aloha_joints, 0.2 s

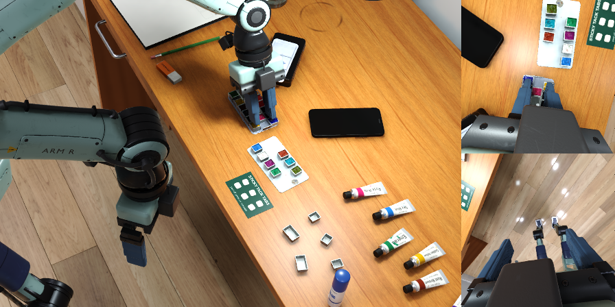R joints -52 36 -23 86 -9 64 35, 360 54 195, 0 0 -100, 0 -100 0, 94. L joints 40 41 10 68 3 50 -86, 435 456 28, 25 -25 -94, -72 -70 0, 25. Torso joints 286. Camera 613 -458 1165, -15 57 -81, 96 29 3
[0.703, 0.714, 0.170, 1.195, 0.052, 0.875, -1.505, 0.27, -0.905, 0.624, -0.396, 1.503, -0.159, 1.124, 0.618, 1.00, 0.286]

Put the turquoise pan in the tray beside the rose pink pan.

[0.701, 0.703, 0.171, 1.197, 0.052, 0.885, -1.502, 0.27, -0.905, 0.624, -0.396, 1.503, -0.159, 1.124, 0.618, 1.00, 0.286]
